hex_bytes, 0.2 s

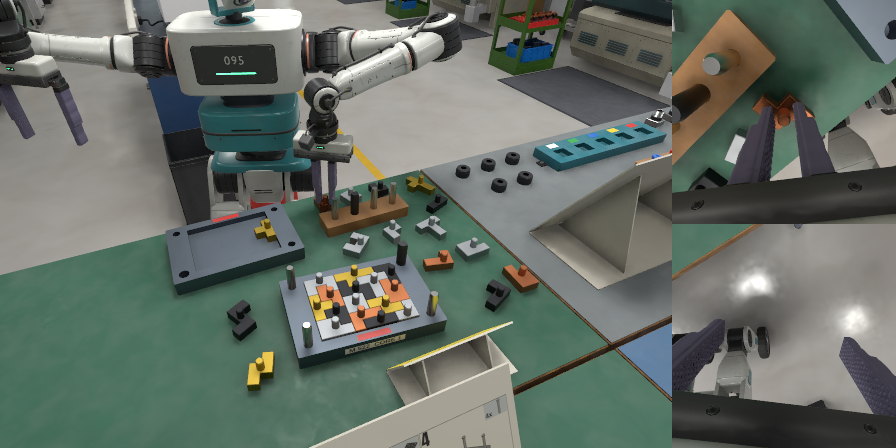R -623 419 841, 0 100 0, -97 -1 24, 128. L -36 604 852, 0 100 0, -97 0 23, 21. Base. Camera 638, -1 63 78, 100 2 0

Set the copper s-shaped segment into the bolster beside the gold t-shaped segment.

8008008008008008000007FD800804800800800FFF800800800
